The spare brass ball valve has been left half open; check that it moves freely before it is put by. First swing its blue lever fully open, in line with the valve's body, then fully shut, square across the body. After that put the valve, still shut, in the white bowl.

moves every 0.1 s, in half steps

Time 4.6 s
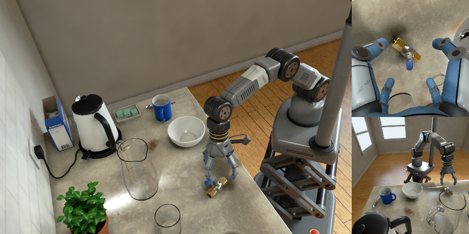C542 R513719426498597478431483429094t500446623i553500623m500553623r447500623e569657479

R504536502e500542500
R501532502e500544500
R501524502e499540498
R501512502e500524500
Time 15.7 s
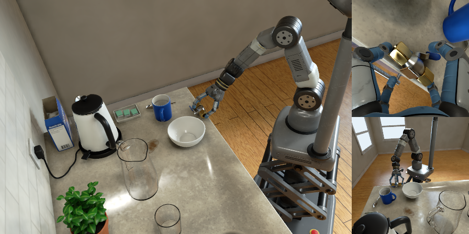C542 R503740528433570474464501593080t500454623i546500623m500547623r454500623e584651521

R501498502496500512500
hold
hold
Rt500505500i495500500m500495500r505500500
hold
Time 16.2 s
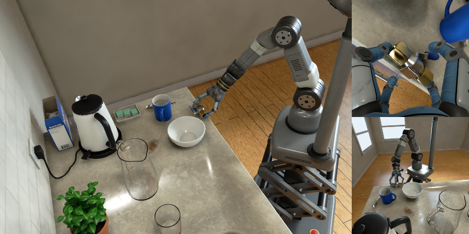C542 R503740528431567473464500593079t500454623i546500623m500546623r455500623e583651522

Rt500500501i495500500m500495500r505500500
Rt500499500i495500500m500501500r505500500
Ri495500500r505500500
Ri495500500m500501500r505500500
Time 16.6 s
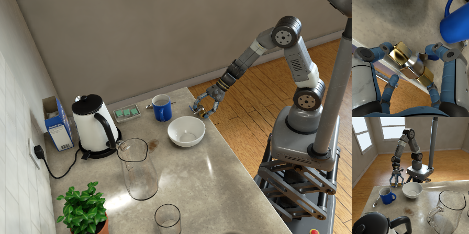C542 R503740528431567473464500593078t500454623i540500623m500545623r461500623e583651522

Ri495500500r505500500
Ri495500500r505500500
Ri495500500r505500500
Ri495500500r505500500
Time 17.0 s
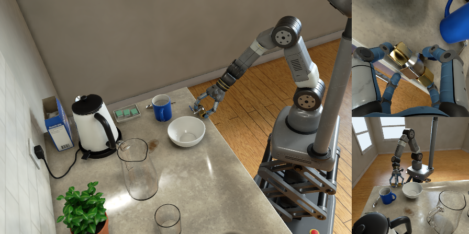C542 R503740528431567473464500593078t500454623i534500623m500546623r466500623e583651522

Ri495500500r505500500
Ri495500500r499500500
Ri495500500r499500500
Ri495500500
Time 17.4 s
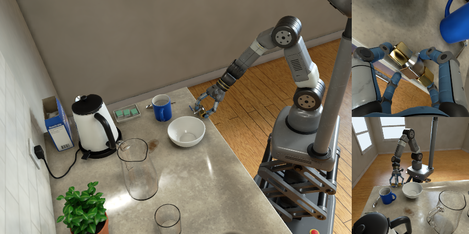C542 R503740528431567473464500593078t500454623i529500623m500546623r467500623e583651522

Ri495500500
Ri495500500
Ri495500500
Rt500507500i491500497m500490500r509500498
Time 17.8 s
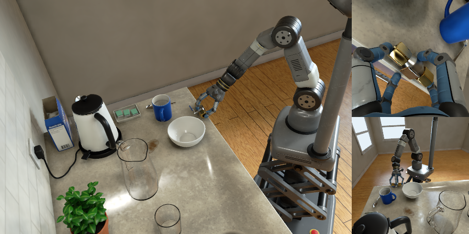C542 R503740528431567473464500593078t500454623i524500624m500546623r466500623e583651522

Rt500521496i475500487m500471493r527500489
Rt500532490i463500474m500456483r540500478
R500496500t500532488i463500471m500452477r542500473
Ri465500473m500451476r536500478
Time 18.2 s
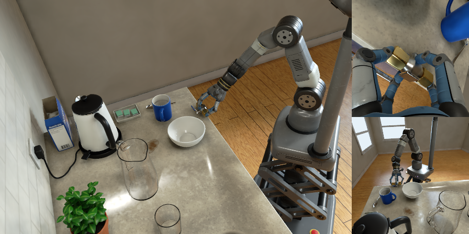C542 R504740528431568473464500593069t500462621i519500621m500544623r478500619e584651522

Rt500528490m500450475r528500484
Rm501452478r528501484
Ri465501474m501452478r528501485
Ri465501474m501452478r527501485
R493490497i465501474m501452477r527501485
R493482497502500499500i465501474m502452477r527502485
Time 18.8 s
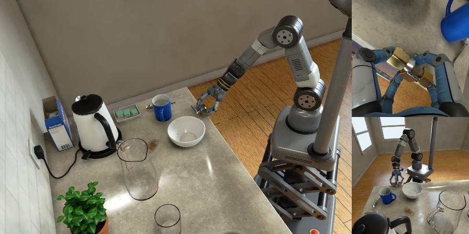C542 R504739528432568473464500593069t500462621i519500621m500544623r478500619e584651522

R493472497505498489500i466502474m502452477r528502484
R498472497510496479500i466502474m502452477r527502484
R503476500513496476500i466502474m502452477r527502485
R504482502514496475500i466502474m503452477r527503485
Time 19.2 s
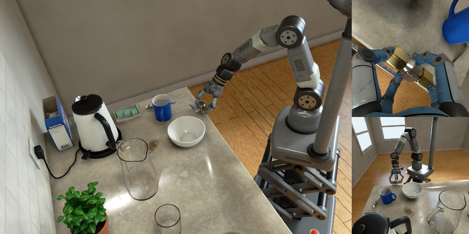C542 R503735528443579477461499592069t500462621i519500621m500544623r478500619e586650519

R504486502513496476500i466503474m503452477r527503485
R504488499513494474500i466503474m503452477r527503485
R512490499518494466500i466503474m503452477r527503485
R519492499524492457500i465503474m504452477r526504486
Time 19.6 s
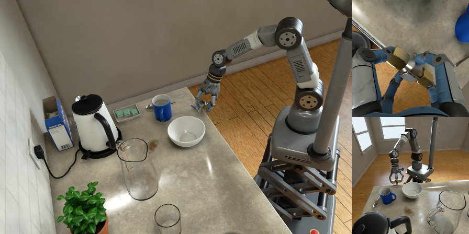C542 R505733527464592485457498590069t500462621i519500621m500544623r478500620e584650517

R524492500526492453500i465503474m504452477r526504486
R524494500527492452500t500527490i465503474m504453477r526504486
R526496499526492450500i465503473m504453476r526504486
R526496499526492453500i465503473m504452476r526504486
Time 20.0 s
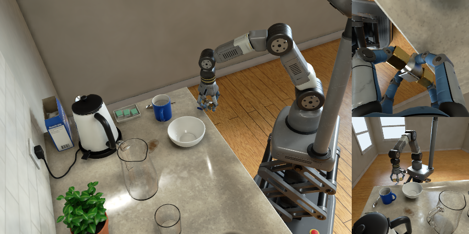C542 R511733527501600502451499587069t500462621i519500621m500544623r478500620e576654515

R523494498520494462500i465504474m504452477r525504487
R519496499515496473500t500527491i465504473m504453477r525504487
R513496501509498484500i465504473m504453477r525505487
Ri465504473m505452476r525505487
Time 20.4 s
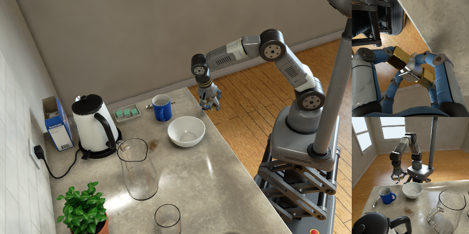C542 R514733527518598511449500586069t500462621i519500621m500544623r478500620e569658513

Rt500526491i465504473m505452476r524505488
Ri465504473m505453476r524505488
Ri464504473m505453476r524505488
Ri464504473m505453476r524505488
R500498500i464504472m505453475r524506488
Ri464504472m505453475r523506488
R503498500i464505472m505453476r523506489
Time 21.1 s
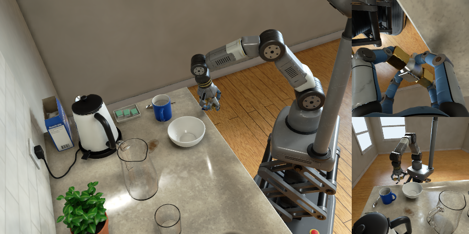C542 R514733527518598511449500586069t500462621i519500621m500544623r478500620e569658513

Ri464505472m506453476r523506489
R503496500i464505472m506453476r523506489
Rt500525492i464505472m506453476r522506490
R509500503t500521494i471506482m507458481r516507494
R520504508t501517496i475506485m507462484r511507496
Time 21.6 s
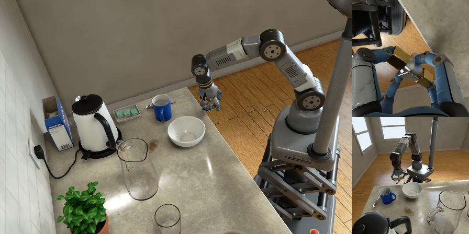C542 R515734527518598511449500586069t500462621i519500621m500544623r478500620e569658513

R527510511t501514497i478507488m506465487r508508498
R530518511t501513498i480507490m506468489r506507499
R520524508t501512498i481508490m505470490r505507499
R504520502498500501500t501511498i482508491m505471491r505506499
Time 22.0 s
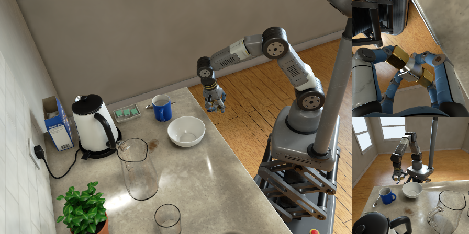C542 R519738529518598511449500586070t500461622i519500621m500544623r477500621e572656514

R492514496496502505500t501511498i481508490m505472491r504506499
R488504494492504513500t501510498i481508490m505473492r504506499
R491496494487508524500t501510499i482508491m505473492r504506499
R498492497483510531500t501510499i482507491m505474493r504506499
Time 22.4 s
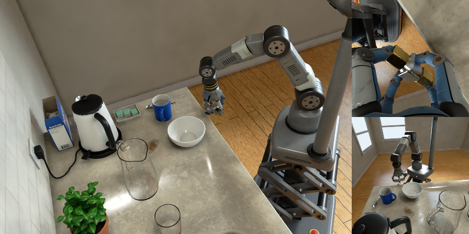C542 R517740528509599505452500587070t500460622i519500622m500544623r477500621e573655514

R500492497481512535500t501510499i481507490m505474493r504506499
R499492496480512538500t501510499i480507489m505475493r504506499
R497492492481512540500t501511498i481507489m505475493r503506499
R497492492483512539500t501511498i481507489m505475493r504506499
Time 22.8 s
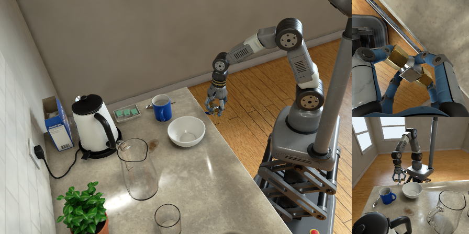C542 R516739527479597491461500592070t500460622i519500622m500543623r477500621e584650515

R494492492483512539500t501511498i481507489m505475493r504506499
R494494492483512541500t501510498i481507489m505475493r504506498
R495496493485510537500t501510498i482507490m505475493r504506498
R497498495489508530500i482507490m505475493r505506498
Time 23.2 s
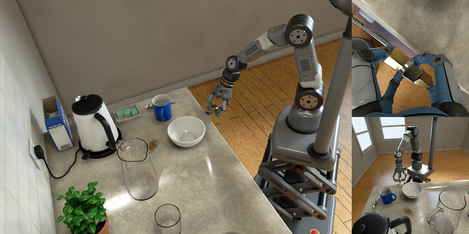C542 R516739526453587485470500595070t500460622i518500622m500543622r476500621e592647515

R495496496494504519500t501510499i483507490m505475494r505506499
Rt501510499i483507490m505475494r505506499
Rt501510499i483507491m505475494r505506499
Rt501510499i483507491m505476494r505506499
Rt501510499i483507491m505476494r505506499
Rt501520495i473506482m504459482r518506492
Rt500527491i466505473m504451474r527505485
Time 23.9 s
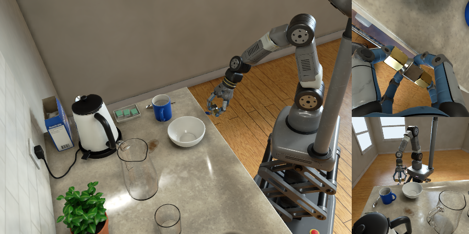C542 R516738526449584484471500596070t500460622i518500621m500543622r476500621e593647515

R494498495499498506500t500528491i466505473m504450473r527505485
R493498493495500511500i466505473m504454478r526505485
R492498489493498517500i466505473m504454478r526505486
R491498484492496523500i466505473m504454478r526505486
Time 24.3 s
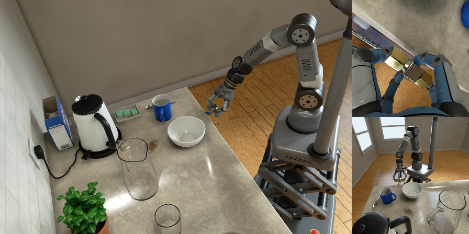C542 R516738525443581484472500596069t500461621i517500621m500544622r477500621e594647515

R489500481492490523500i466505472m504454478r525506487
R488498479491482518500i466506471m504454478r525506487
R487498478492472513500t500528491i467500472m500453480r532500478
R487496478492466510500
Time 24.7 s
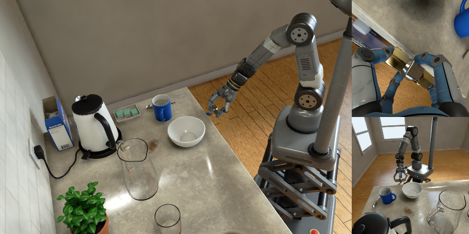C542 R516739524437574476464500593069t500462621i517500622m500544622r477500620e593647516

R487496478494464509500
R488496479494464509500
R491498480493466507500
R490496482495472506500
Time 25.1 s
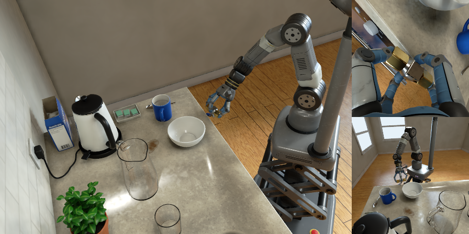C542 R516739522441571462446500584069t500462621i518500622m500544622r477500619e589649520

R490498482496480505500
hold
R490496485495490503500
R489496488495492503500
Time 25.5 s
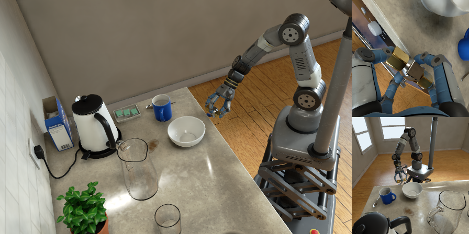C542 R516739521443571459441500581069t500462621i518500622m500544622r477500619e588649521

hold
R490498485496488505500
R487498482495476506500
R485498479495468506500
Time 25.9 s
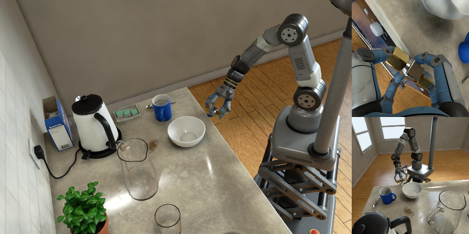C542 R516739521446571455436500577069t500462621i518500622m500544622r477500619e587650522

R484496477493464505500
R485498479493470505500
Rr532500481
hold
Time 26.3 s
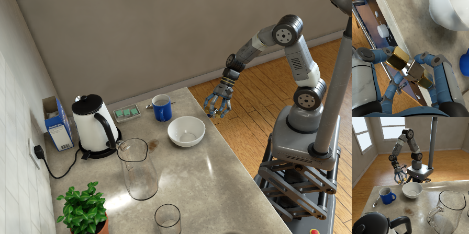C542 R516739520453570447426501567069t500462621i518500622m500544622r477500618e584652524

hold
R491498484
R498496487495490506500
R505490494497486507500
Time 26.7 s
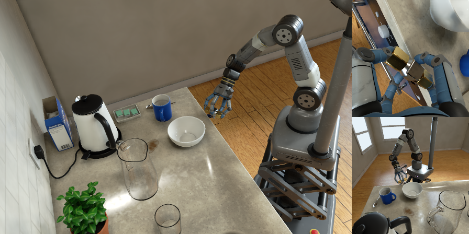C542 R516739519453570447425501566069t500462621i518500622m500544622r477500619e584651524

R511482505500480507500
R507474514503468508500
R506470523507458507500
R501472529512448506500
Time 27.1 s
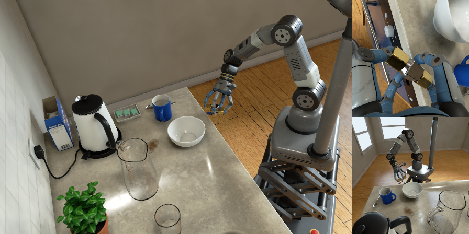C542 R518735521460570441415496553069t500462621i518500622m500544623r478500620e584652526

R496478529515444507500
R493484529516442509500
R493488529516440509500
R493490529517442507500r532500479
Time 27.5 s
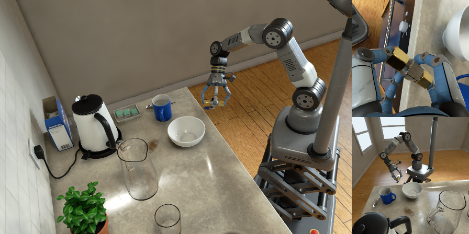C542 R517731528485577438401487508069t500462621i518500622m500544623r478500620e576657530

R493490529517442507500
R493490529516442509500
R493492529516442509500
R494496526516444509500
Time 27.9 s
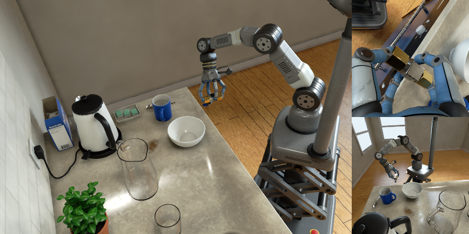C542 R516730535507584447408484464069t500462621i518500622m500544623r478500620e569663532

R496498525517444507500
R495500528517444507500
R495500528517442507500
R495502528516442509500
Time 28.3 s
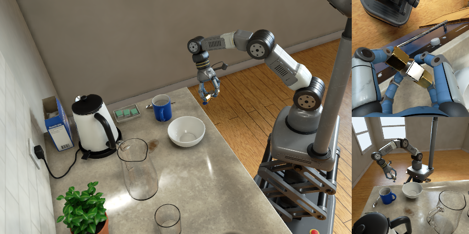C542 R515731541522591465433488427069t500462621i518500622m500544623r478500620e563668531

R497502527516444509500
R497506527517444507500
R496506525516444506500
R497506519513454505500
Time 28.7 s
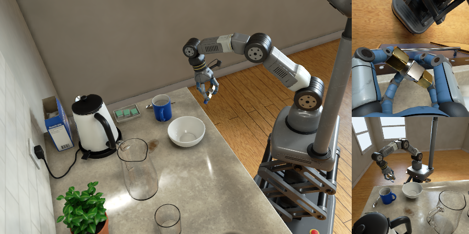C542 R514732547528595487470496405069t500462621i518500622m500544623r478500620e560670528

R500502514509468506500
R501498509505482504500
R502498503i467500473r532500478
hold
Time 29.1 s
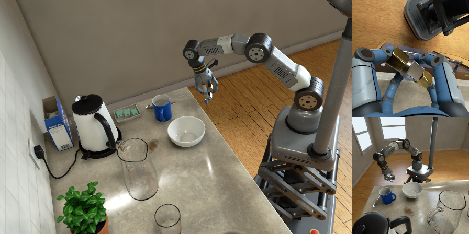C542 R513733549527596496485500401069t500462621i518500622m500544623r478500620e561669527

hold
R503506500t500525492i469500476m500456482r530500480
R500516500t500521495i473500481m500460486r526500485
R496522498t500519496i476500484m500464489r523500487
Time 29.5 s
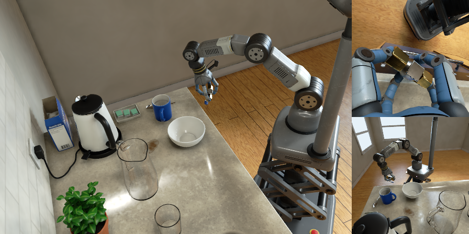C542 R513735549527596496485500401069t500462621i518500622m500544623r478500620e560669527

R489522495t500516497i479500486m500467490r521500489
R483512493t500515498i480500488m500469492r519500490
R480504492501500504500t500514498i481500489m500471493r518500491
R479496495502502510500t500513498i482500489m500472493r517500491
